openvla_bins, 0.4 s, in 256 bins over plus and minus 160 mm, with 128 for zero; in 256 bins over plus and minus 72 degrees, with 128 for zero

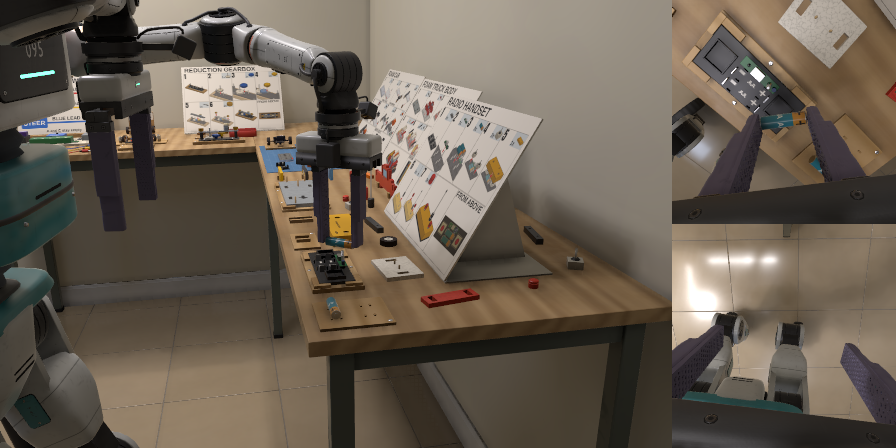R -262 -25 787, 2 95 30, 1 30 -95, 128. L 7 20 992, 2 95 30, 89 12 -45, 50. Base. Camera 401, -2 -95 -30

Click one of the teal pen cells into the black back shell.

128 128 128 128 128 128 255 119 117 151 128 185 146 92 128 128 128
